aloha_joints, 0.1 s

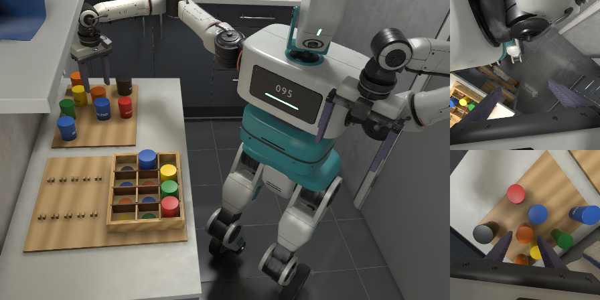R joints 77 111 -81 88 -85 88 -105, 228 -672 99, 0 0 -100, 99 -14 0, 68. L joints 5 133 45 129 -27 92 -123, 217 214 333, 0 0 -100, 0 100 0, 128. Torso joints 320. Base. Camera 933 326 911, -62 -38 -68, -59 80 9
[0.089, 2.314, 0.785, 2.251, -0.474, 1.597, -2.152, 1.00, 1.350, 1.942, -1.408, 1.539, -1.490, 1.527, -1.830, 0.53, 0.320, 0.000, 0.000, 0.000]

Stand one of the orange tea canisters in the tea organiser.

[0.089, 2.314, 0.785, 2.250, -0.474, 1.597, -2.153, 1.00, 1.334, 1.935, -1.464, 1.539, -1.483, 1.457, -1.828, 0.54, 0.320, 0.000, 0.000, 0.000]
